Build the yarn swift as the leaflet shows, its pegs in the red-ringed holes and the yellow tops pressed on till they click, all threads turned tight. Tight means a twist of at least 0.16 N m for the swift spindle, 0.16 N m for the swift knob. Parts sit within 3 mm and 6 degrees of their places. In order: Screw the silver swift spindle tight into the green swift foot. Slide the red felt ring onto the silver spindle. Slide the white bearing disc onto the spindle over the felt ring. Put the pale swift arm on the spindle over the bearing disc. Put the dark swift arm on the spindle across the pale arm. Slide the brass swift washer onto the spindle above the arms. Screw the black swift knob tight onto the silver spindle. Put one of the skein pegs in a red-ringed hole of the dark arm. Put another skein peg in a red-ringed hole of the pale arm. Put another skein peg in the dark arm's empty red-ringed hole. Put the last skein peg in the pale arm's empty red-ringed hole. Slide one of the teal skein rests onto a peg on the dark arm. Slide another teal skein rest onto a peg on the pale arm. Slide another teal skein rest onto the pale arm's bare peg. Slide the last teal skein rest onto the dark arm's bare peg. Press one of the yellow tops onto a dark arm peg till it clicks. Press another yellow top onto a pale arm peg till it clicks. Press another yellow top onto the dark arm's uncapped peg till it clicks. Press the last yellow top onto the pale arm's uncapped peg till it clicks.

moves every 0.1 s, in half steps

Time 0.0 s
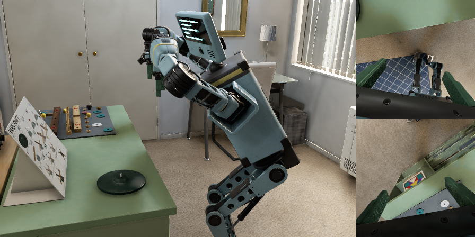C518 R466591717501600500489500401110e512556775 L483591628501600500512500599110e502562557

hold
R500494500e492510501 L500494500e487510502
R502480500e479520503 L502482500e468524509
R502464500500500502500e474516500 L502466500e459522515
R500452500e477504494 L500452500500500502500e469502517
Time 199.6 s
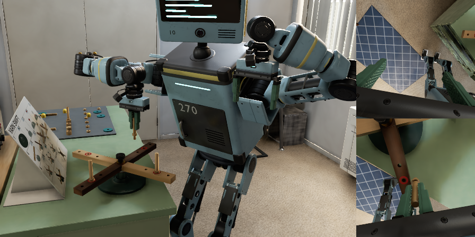C518 R458616579499600500411500547011e402561628 L556567500500600500423500564110e625548502

R553504487
R528514493
R511520496
R502514500
hold
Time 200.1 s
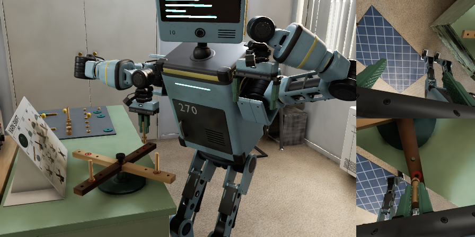C518 R468618577500600500411500546011e404562619 L556567500500600500423500564110e625548502

R500500500
hold
R500502500
R498510502
R497518504
R498522502
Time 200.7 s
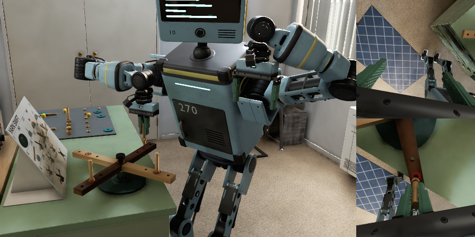C518 R468621577500600500411500546011e404563620 L556567500500600500423500564110e625548502

R498520500
R500514500
R500508500
R502506500
R502506502
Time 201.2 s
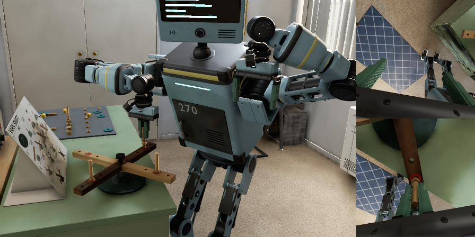C518 R467624577500600500411500546011e403565619 L556567500500600500423500564110e625548502

R500506500
R498508500
R500512500
R500514500
R500514500
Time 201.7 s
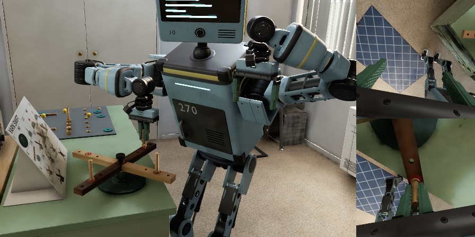C518 R467627577500600500411500546011e403567619 L556567500500600500423500564110e625548502

R500512500
hold
hold
hold
R500500500
R500502500500500500513
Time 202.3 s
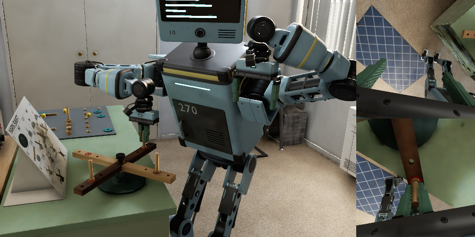C518 R467628577500600500411500546011e403568619 L556567500500600500423500564110e625548502

Re500492500
hold
hold
hold
hold
R500486500
